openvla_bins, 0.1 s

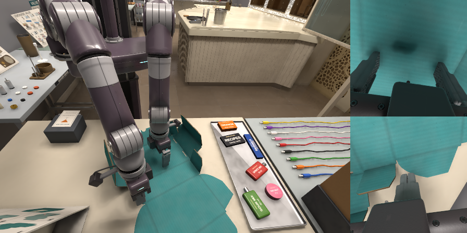R -104 245 480, 3 85 52, 52 43 -74, 0. L -65 161 686, -6 77 64, -51 -57 64, 94. Base. Camera 581, 6 -77 -64

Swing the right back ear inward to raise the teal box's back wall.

128 136 136 132 126 130 14 128 128 128 128 128 128 255 128 128 128
